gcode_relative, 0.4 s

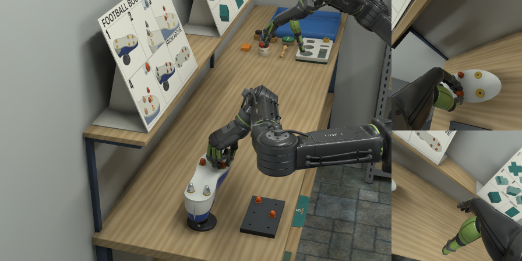R 469 -214 361, 0 0 -100, 100 0 0, 96, tips 15 -12 123, 21 106 124, 4 106 125, -13 107 122, -28 104 102. L 525 165 141, 0 0 -100, -84 -54 0, 10, tips 15 -31 124, 25 -56 126, 6 -57 126, -10 -41 66, -22 -39 60. Base. Camera 21 1531 1074, 34 -80 -49, -92 -39 0

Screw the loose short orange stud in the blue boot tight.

T1 G91 G1 X-0.2 Y-0.3 Z0.0
T2 G91 G1 X0.0 Y0.0 Z0.0 A0.0 B0.0 C0.0 S0.0
T2 M100 (thumb) 1.4 -19.3 -5.4
T2 M100 (index) -1.8 4.6 -2.8
T2 M100 (middle) 0.0 8.3 -4.1
T2 M100 (ring) 0.0 0.1 -2.8
T2 M100 (little) 0.5 0.7 -2.4
